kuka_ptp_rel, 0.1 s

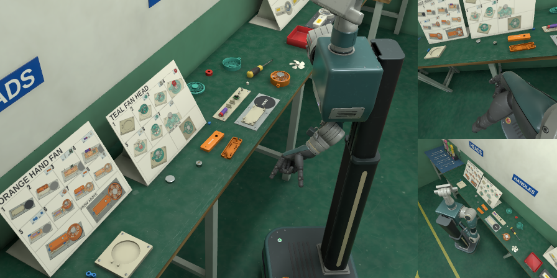R joints -22 15 -75 131 -55 -81 125, 193 127 91, 30 67 -67, 75 -61 -27, 72, tips 15 -12 123, 15 106 124, 6 44 75, -10 40 66, -21 39 60. Torso joints 761. Base. Camera 485 1332 1337, -2 -75 -66, -100 2 0

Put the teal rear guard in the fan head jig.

PTP_REL {A1 -0.01, A2 -0.10, A3 -0.15, A4 -0.02, A5 -0.12, A6 -0.11, A7 -0.01}
GRIP(71.8)
SET_torso({t1 -8.6})
